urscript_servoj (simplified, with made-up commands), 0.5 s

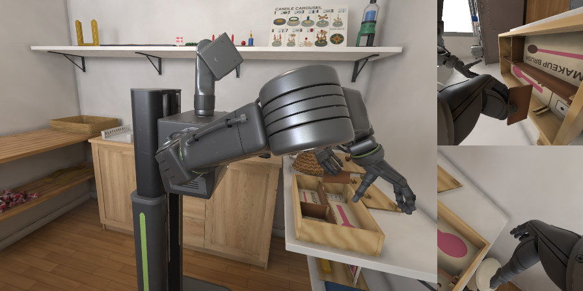R joints 124 35 -114 111 -102 67 -101, 530 -95 165, 0 0 -100, 100 0 0, 81, tips 13 -10 103, 18 89 104, 3 90 105, -11 90 102, -24 88 86. L joints 104 74 -104 122 102 -34 -75, 505 201 121, 73 -7 -68, 16 99 7, 0, tips 13 -33 104, 18 -48 105, 4 -45 105, -10 -41 102, -23 -43 91. Torso joints 611. Base. Camera 268 -648 422, -24 93 -27, 97 26 4
right: servoj([2.1659, 0.6082, -1.9894, 1.9396, -1.7843, 1.1728, -1.7583])
right: rq_move(0)
right: set_thumb([0.013, -0.010, 0.103])
right: set_index([0.018, 0.089, 0.104])
right: set_middle([0.003, 0.090, 0.105])
right: set_ring([-0.011, 0.090, 0.102])
right: set_little([-0.024, 0.088, 0.086])
left: servoj([1.8086, 1.3001, -1.8106, 2.1258, 1.7760, -0.5928, -1.3089])
left: rq_move(254)
left: set_thumb([0.013, -0.033, 0.104])
left: set_index([0.018, -0.048, 0.105])
left: set_middle([0.004, -0.045, 0.105])
left: set_ring([-0.010, -0.041, 0.102])
left: set_little([-0.023, -0.043, 0.091])
set_torso([0.611])
set_base([0.000, 0.000, 0.0000])

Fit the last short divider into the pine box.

left: servoj([1.7656, 1.2473, -1.8090, 2.0527, 1.8623, -0.6209, -1.3703])
left: rq_move(255)
left: set_thumb([0.014, -0.043, 0.101])
left: set_index([0.018, -0.042, 0.103])
left: set_middle([0.004, -0.040, 0.103])
set_base([0.000, 0.000, 0.0001])
